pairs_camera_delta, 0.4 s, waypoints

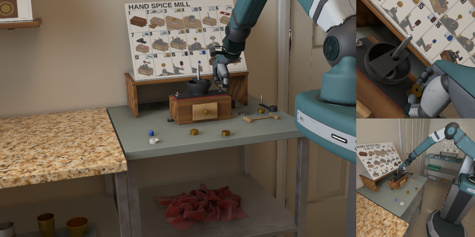R 151 -108 1537, 5 96 28, -29 -26 92, 11, tips 18 28 106, 18 64 108, 6 44 66. Base. Camera 1273, -5 -96 -28

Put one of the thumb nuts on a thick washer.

position x=+1 y=+1 z=+0 grip=-3 thumb thumb_x=+0 thumb_y=+1 thumb_z=+0 index index_x=+1 index_y=-4 index_z=-1 middle middle_x=+0 middle_y=+0 middle_z=+0 | base forward=+0 left=+0 turn_left=+0.0
